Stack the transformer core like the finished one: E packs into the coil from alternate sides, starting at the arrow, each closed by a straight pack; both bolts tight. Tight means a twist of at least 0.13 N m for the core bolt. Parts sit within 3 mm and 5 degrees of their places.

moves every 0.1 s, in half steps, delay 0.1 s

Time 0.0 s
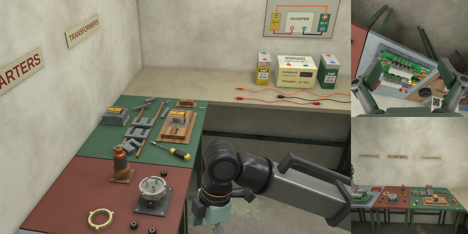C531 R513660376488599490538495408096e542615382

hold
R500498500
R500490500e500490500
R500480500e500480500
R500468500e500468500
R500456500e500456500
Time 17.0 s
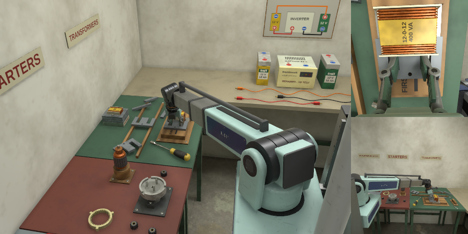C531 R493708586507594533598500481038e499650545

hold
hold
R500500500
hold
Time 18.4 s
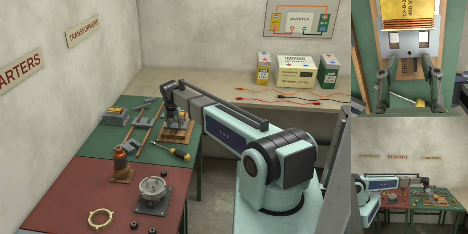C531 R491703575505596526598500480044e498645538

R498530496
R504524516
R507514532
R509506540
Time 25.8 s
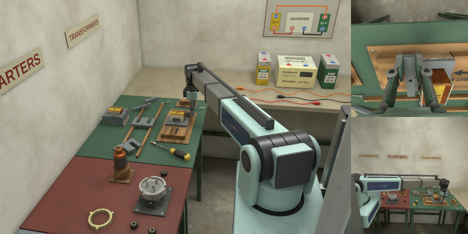C531 R515705605500600499480499402019e521645581

hold
hold
hold
R498502498502500500500
R496506496502502498500
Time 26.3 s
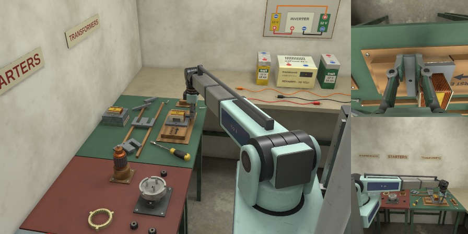C531 R515706604500600499480499402019e521646580

R496510494
R496510494500502498500
hold
R500504498500500498510
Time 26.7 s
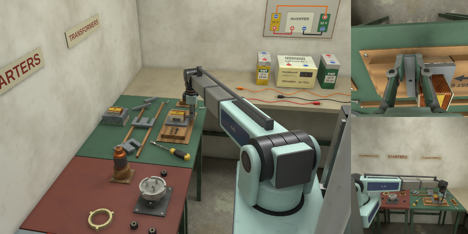C531 R514708604501600500479500402019e520647580

R500502498500500498508
hold
hold
hold
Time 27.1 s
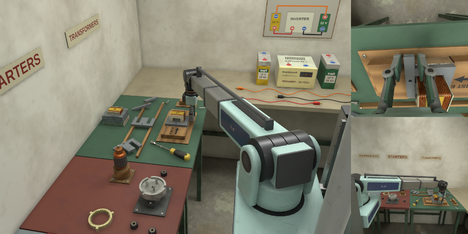C531 R514708603502600500479500402029e519648579

hold
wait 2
R520498496502500508500
R538496493502498514500
R552496493504498518500
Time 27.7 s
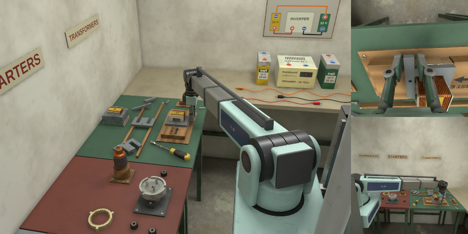C531 R515708603501600500479500402027e520648579

R550496497504498518500
R538498511
R524500524
R505500530
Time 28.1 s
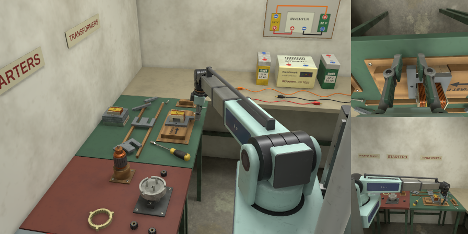C531 R523708604492600502480500402027e532647578

R489500528
R478500520
R472500511
R468500507
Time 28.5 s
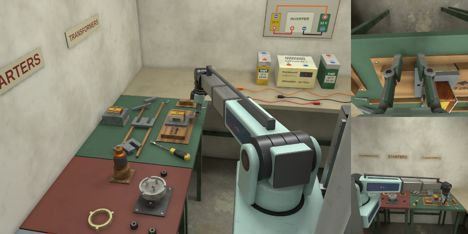C531 R521708607492600502480500402027e530647582

R468500507
R470500505
R476500506
hold
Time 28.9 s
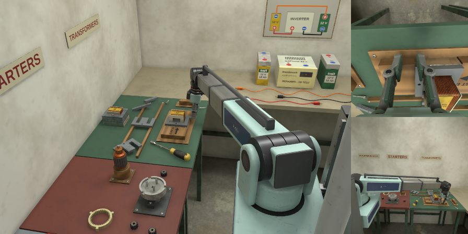C531 R517708608492600502480500402027e527647583

R490500502
hold
hold
hold
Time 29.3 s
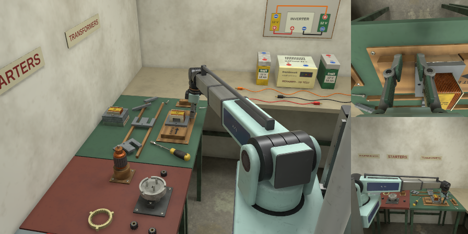C531 R515708608492600502480500402027e525647583

hold
R506492498500496500500
R510480496500492500517
R508458494502478500500
R498436490506462498500
R474416478514442496500
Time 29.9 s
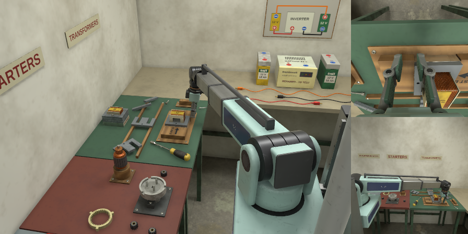C531 R516704608491600502486501401034e526643582

R451402463520424494500
R423404445528412493500
R401418430532406491500
R385442420534404491500
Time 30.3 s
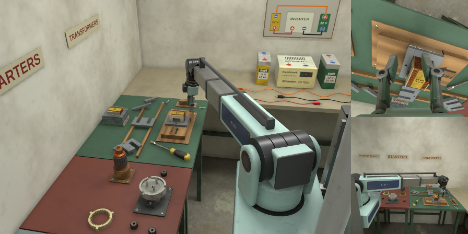C531 R511692604492599508518509402044e521634575

R378462414532406489500
R372480410528408489500
R370494408524408488500
R370506406516408486500
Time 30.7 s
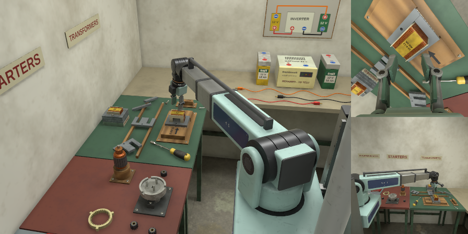C531 R493684591491597521563522426044e507628556

R372514406510410484500
R372522406502410482500
R372528406496410480500
R372536406488408480500
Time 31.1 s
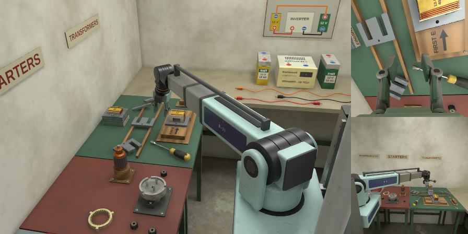C531 R473686577488597523592520465044e491629542

R374540406484408478500
R376548408482406476500
R382552410480404476500
R391556418482406480500
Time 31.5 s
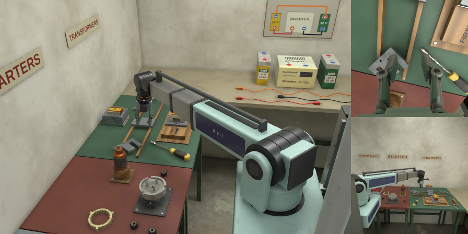C531 R454691562491599512599507511044e473633535

R405556428484412484500
R431550447490428488500
R455540463494444492500
R474526482496464496500
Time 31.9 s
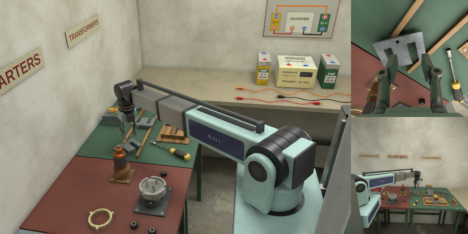C531 R438700551499600501584500555044e455640532

hold
hold
hold
hold
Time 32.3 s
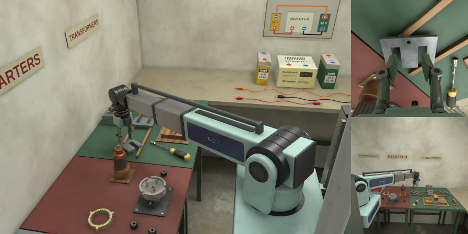C531 R435703549501600499574500567044e451643531

hold
R500514500
R500530500
R500542500
R500544500
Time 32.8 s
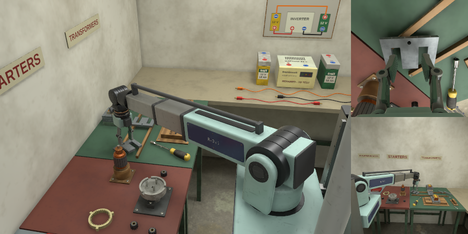C531 R435704549501600499574500567044e451644531

R500538500
R500534500
R500524500
hold
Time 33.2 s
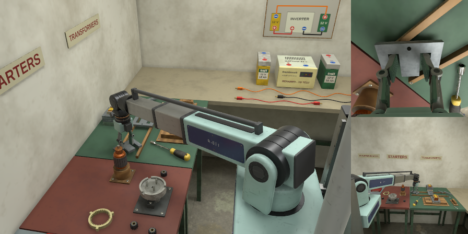C531 R435711549501600499574500567044e451651531

hold
hold
R500500500502500500460
R500500500502500500460
R500500500500500500460
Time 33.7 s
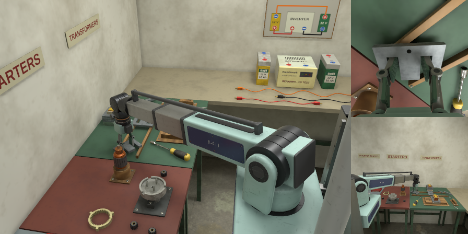C531 R435712549501600500574500567044e451651530

R500500500500500500500
hold
hold
hold
